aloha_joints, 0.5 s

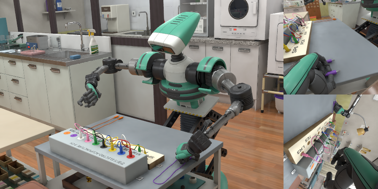R joints 81 87 -64 122 102 -21 -89, 599 -247 164, 90 -1 -43, 0 100 -1, 12, tips 17 27 107, 18 66 107, 6 43 74, -10 40 66, -22 39 59. L joints 101 57 -99 63 136 -96 -71, 492 330 -1, -53 -5 -85, -9 100 0, 0, tips 18 -36 106, 19 -57 107, 6 -44 67, -10 -40 60, -21 -40 54. Torso joints 112. Base. Camera 1573 1043 676, -71 -64 -28, -66 75 -5
[1.756, 0.992, -1.722, 1.104, 2.369, -1.682, -1.246, 0.00, 0.018, -0.036, 0.106, 0.019, -0.057, 0.107, 0.006, -0.044, 0.067, -0.010, -0.040, 0.060, -0.021, -0.040, 0.054, 1.413, 1.520, -1.109, 2.127, 1.773, -0.366, -1.546, 0.13, 0.017, 0.027, 0.107, 0.018, 0.066, 0.107, 0.006, 0.043, 0.074, -0.010, 0.040, 0.066, -0.022, 0.039, 0.059, 0.112, 0.000, 0.000, 0.000]

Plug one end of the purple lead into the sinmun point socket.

[1.826, 1.012, -1.742, 1.138, 2.389, -1.712, -1.202, 0.00, 0.018, -0.041, 0.103, 0.020, -0.052, 0.104, 0.007, -0.045, 0.063, -0.010, -0.042, 0.056, -0.022, -0.042, 0.051, 1.411, 1.518, -1.110, 2.126, 1.772, -0.364, -1.547, 0.13, 0.017, 0.028, 0.107, 0.018, 0.067, 0.108, 0.006, 0.043, 0.074, -0.010, 0.040, 0.065, -0.021, 0.039, 0.059, 0.113, 0.000, 0.000, 0.000]
